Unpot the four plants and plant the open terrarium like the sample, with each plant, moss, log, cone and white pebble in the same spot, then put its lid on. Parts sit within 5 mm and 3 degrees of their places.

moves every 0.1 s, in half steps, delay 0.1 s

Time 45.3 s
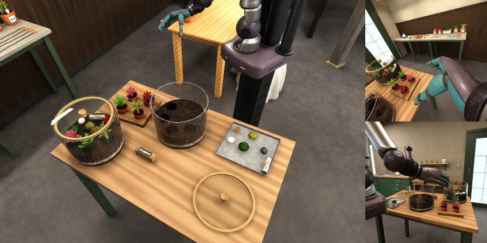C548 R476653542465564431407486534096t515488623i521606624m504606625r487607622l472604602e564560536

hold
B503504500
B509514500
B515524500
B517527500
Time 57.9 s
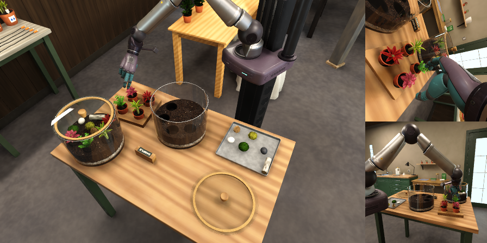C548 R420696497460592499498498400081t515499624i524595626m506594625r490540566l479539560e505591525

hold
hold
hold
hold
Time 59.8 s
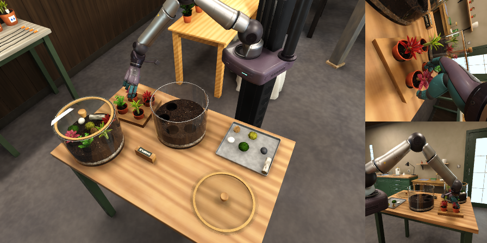C548 R420713497458591498504500400064t515508624i524587626m506586625r490540566l479539560e498601526

Rt500503500i500501500m501500500r500500499l500500499
Rt501506500i499500500m500499500r500500497l500500497
Rt501509500i500498500m500496500
Ri500496500r500500497l501500497
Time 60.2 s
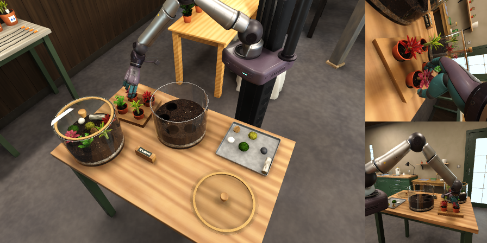C548 R420713497458591499504500400058t515511624i523585626m506583625r490540564l479539558e498601526

Rt501508499i500495499m500496499r500500497l501501498
Rt500508499i500494500m500495499r500500497l501501498
R503496500t500508499m500495499r500500497l500500498
R503482500t501509499i499494500m500496500r500500497l500500498e506490506
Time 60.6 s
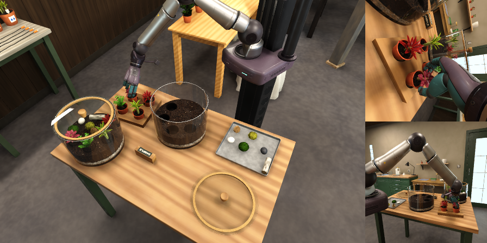C548 R420713497458591499503500400049t514516624i524582625m506578625r490540561l479540555e498601526

R503466500t501508499i499494499m500496500l500500498
R501444501t501508499i499494499r500501498l500501498
R501428499m500497499l500501498
R501428499t500508499i500496500m500496499r500501499
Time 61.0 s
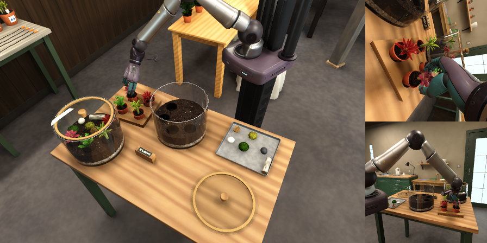C548 R420707497458591499503500400041t515520624i523577625m506575625r490540558l479541552e500598526

R503438500m500495499r499501499l500501499
R503460500i500497500m500494499
Rt499507499r500501499
hold
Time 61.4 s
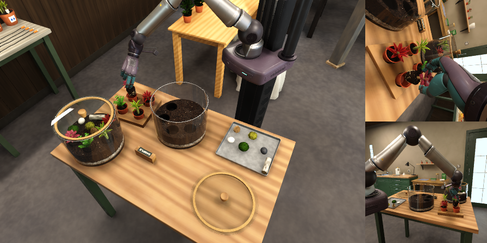C548 R420698497458591498504500400039t515521624i524575625m506575625r490541557l478542551e504592524

hold
R501476501t500508499m500494499r499502499
R503454500500502500500
R510424496501506501500
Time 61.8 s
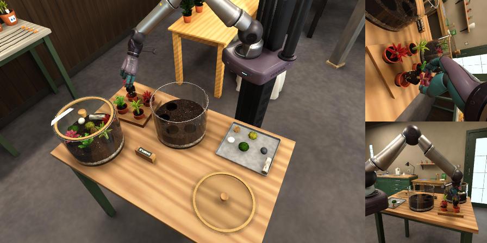C548 R420696497458591499503500400038t515521624i524574625m506575625r490543556l478542551e504592524

R520410489503512503500t499507499e555442485
R541410476504518504500t499505499i500499500r500500501
R561420465504522504500l501499501
R577434456504522504500r500499501
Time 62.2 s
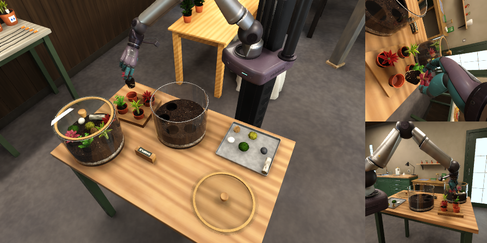C548 R424682494457590503496501400038t515521624i524574625m506574625r490543556l478542551e513583522

R585442453504522504500t499506499
R587446452503522503500t499507499
R588446450501522504500t499508499i500498500m500494498
R587446452501522504500t500509499r500501499l500501499
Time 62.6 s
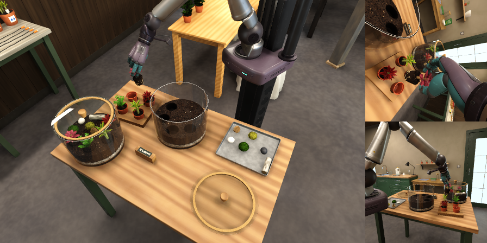C548 R437672487456589511483503402038t514521624i524574625m506574625r490542557l479541552e529571517

R587446452504522504500m500493498
R587446452504522504500
R587448452504520504500m500492498
R584450454503520503500
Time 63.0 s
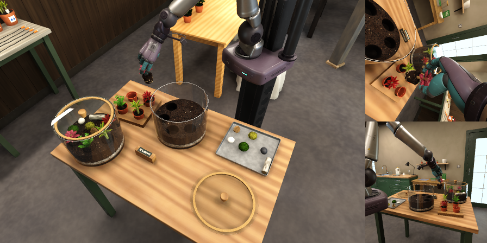C548 R452663478455587518470505405037t515522624i524573625m506574625r490543556l478542551e547563513

R578452457503518503500
R561460465503516503500
R543472478500512503500
R526484489500508500500t499508498r500500499
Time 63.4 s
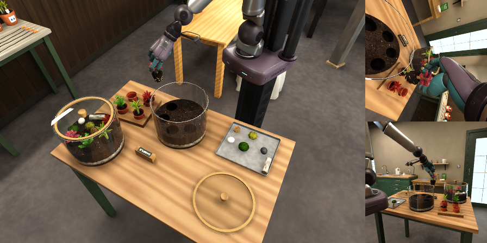C548 R465655471455586524461506408037t515522624i524573625m506574625r490543556l478542551e563560514

R516490493500506500500t499506499i499500500m500493498r500500499
R516492493r500500501l500499501
R516492493501504501500
R517490492m500494499
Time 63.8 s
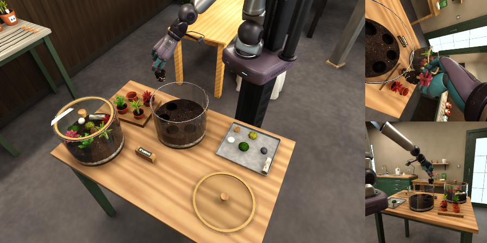C548 R468654470456586526458505410037t514521624i524573625m506574625r490543557l478541551e567560514

R517490492501504501500
R517488492501504501500
R516490493t500505499i500499500r500499501
R516488493500504500500
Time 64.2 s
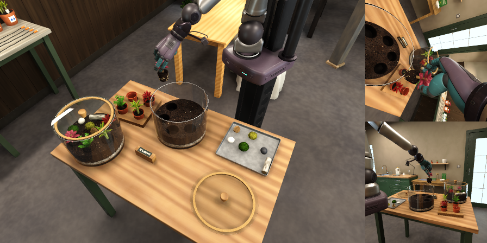C548 R470652468456585527455506411035t514523624i523573625m506572625r490543557l478541552e571560512

R524502488501510501500e542508454
R538518479503518503500e566520410
R541542476503520506500e562526395
R528562483e527524413
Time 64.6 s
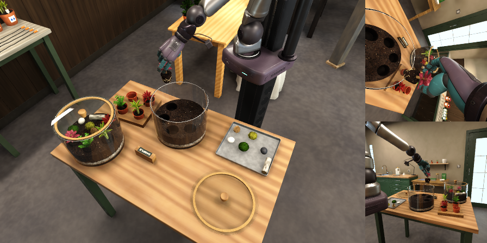C548 R475653465457585531450506414035t514523624i524573625m506572625r490542558l478541552e578561505

R513582496
R500594506500502500500
R498592507t499506499i500499500m500494498
R499586504t499507499i500498500r500501499
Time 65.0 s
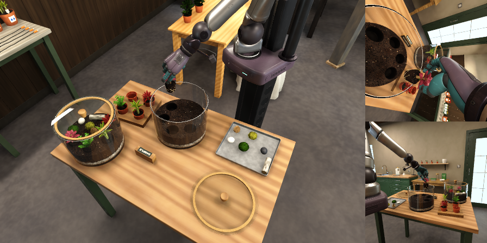C548 R477667464457584534446506416035t514523624i524573625m506572625r490542558l478541552e578564493

R503580503500500500500t500508499i500497500m500493498
R501580501i500498500r500501498l501501499
R503580500
R503570500t500506499
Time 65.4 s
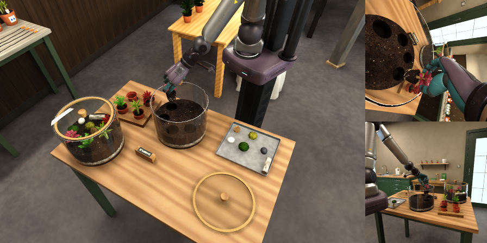C548 R477682464457584534445506417033t514524624i524572625m506572625r490543557l478541551e563564493

R503554500i499500500m500494499e435516496
R503530500r500500501l500499501
Rr500499501
Ri500499500m500494498
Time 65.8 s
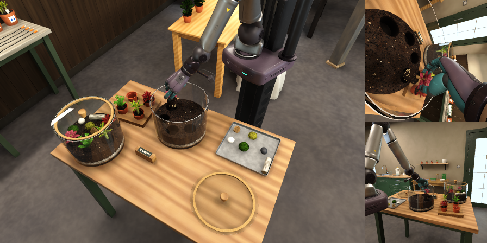C548 R477690464457584534445506416034t514523624i523572625m506572625r490543557l478541551e551567491

hold
hold
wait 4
R500498506
hold
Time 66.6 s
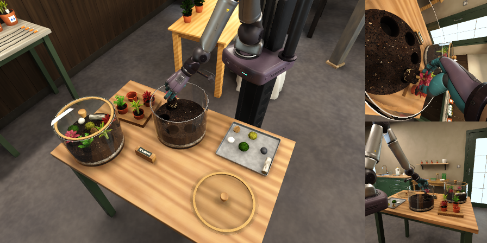C548 R477691464457584534446506416033t514523624i524572626m506572625r490542557l478541552e551567492

hold
hold
R501504501503500503500
R501510501507500504500
